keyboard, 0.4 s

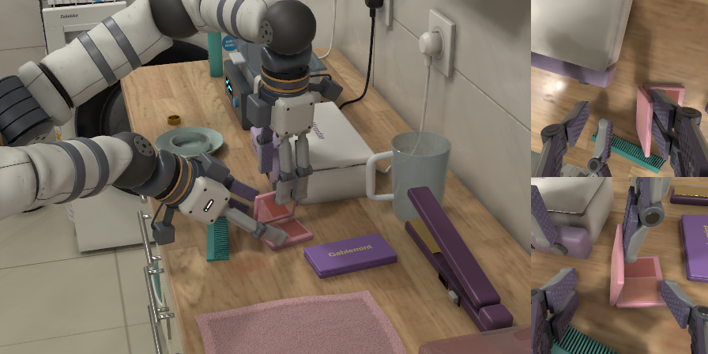R -25 614 1058, 68 61 41, 46 8 -88, 88. L 1 571 1101, -8 99 15, 45 17 -87, 65. Camera 641, -1 46 89, 100 3 0

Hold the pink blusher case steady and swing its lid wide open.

R> x1 L> a6 w11 x34
